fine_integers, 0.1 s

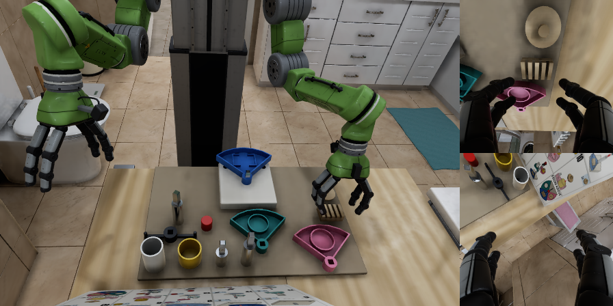R 556 -265 1053, 34 -5 -94, 82 -47 32, 126, tips 18 -74 147, 18 74 147, -18 74 147, -18 -74 147. L 535 317 894, 31 -1 -95, 0 100 -1, 71, tips 18 44 146, 18 -43 146, -18 -44 147, -18 44 147. Base. Camera 985 -21 1497, -72 9 -68, 6 100 7
55563,-26540,105252,24844,14845,4007,12610,1842,-7387,14666,1842,7368,14672,-1842,7368,14672,-1842,-7369,14671,53493,31694,89379,-4,28240,-84,7149,1819,4406,14637,1842,-4344,14615,-1842,-4378,14673,-1842,4388,14669,0,0,0

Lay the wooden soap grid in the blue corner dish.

55572,-26548,105245,24847,14846,4012,12610,1842,-7381,14669,1842,7362,14675,-1842,7362,14675,-1843,-7362,14675,53496,31666,88602,13,28295,20,7191,1820,4422,14637,1842,-4377,14617,-1842,-4440,14651,-1842,4410,14672,9,-1,-1
